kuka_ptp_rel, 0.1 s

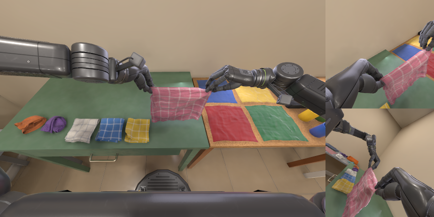R joints 64 75 -64 108 158 -50 -78, 399 -183 1110, 11 67 -74, 12 73 68, 0, tips 14 43 125, 21 53 126, 3 50 125, -12 47 122, -28 49 109. L joints 124 45 -114 131 66 -47 94, 399 47 1111, 1 -37 -93, -97 22 -10, 0, tips 14 -42 125, 21 -51 126, 6 -48 125, -12 -47 122, -28 -49 110. Torso joints 333. Base. Head 0 52. Camera 74 -1 1417, 60 0 -80, 0 -100 0

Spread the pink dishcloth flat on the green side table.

R: PTP_REL {A1 -0.33, A2 -0.79, A3 -0.21, A4 -1.00, A5 -0.78, A6 0.60, A7 -0.09}
L: PTP_REL {A1 -0.79, A2 -0.75, A3 -0.46, A4 -1.80, A5 0.86, A6 0.60, A7 -1.44}
